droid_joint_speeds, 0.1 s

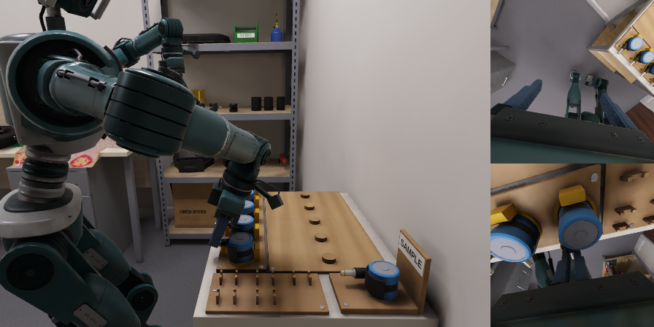R joints 79 74 -104 117 -83 78 -115, 288 -299 39, -34 16 -93, -42 -91 0, 9. L joints 116 59 -89 125 115 -101 69, 331 217 301, 0 0 -100, 0 -100 0, 110. Torso joints 397. Base. Camera 103 -907 387, 37 89 -28, 92 -39 -2

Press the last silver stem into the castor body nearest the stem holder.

[-0.01, 0.02, 0.00, 0.04, -0.02, -0.01, 0.03, 1.00, 0.01, 0.01, 0.00, 0.01, 0.00, 0.00, 0.00, 0.00, 0.000, 0.000, 0.000, 0.00]
